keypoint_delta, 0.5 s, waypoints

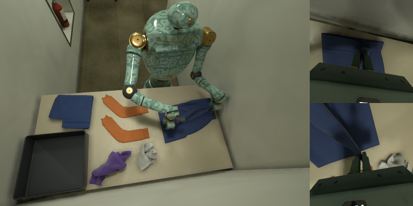R 200 1085 314, 2 98 -19, 12 -19 -97, 7. L 589 1134 493, 13 99 -6, 13 -7 -99, 9. Base. Camera 1186, 9 90 42, 100 -10 0

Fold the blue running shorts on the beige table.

R514556451494499535493509543 L504515483509501520510497511 B500500500
